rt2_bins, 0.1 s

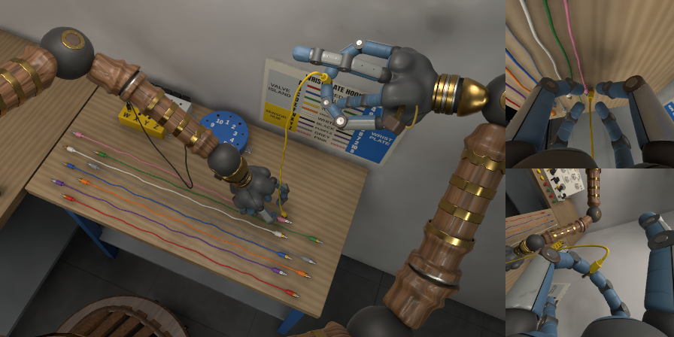R 680 -223 656, -21 92 -34, 85 34 40, 7, tips 0 -13 161, 115 0 177, 0 14 161, -129 0 171. L 664 -183 60, 22 -42 -88, 63 75 -20, 38, tips 0 29 176, 27 0 176, 0 -28 175, -28 0 175. Base. Camera 214 -379 1243, 39 23 -89, 59 -81 5

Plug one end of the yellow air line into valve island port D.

0 128 128 128 128 128 128 255 128 128 128 128 128 128 128 128 128 128 128 128 131 121 125 129 127 127 212 128 124 128 128 128 128 128 132 128 132 128 128 128 128 128
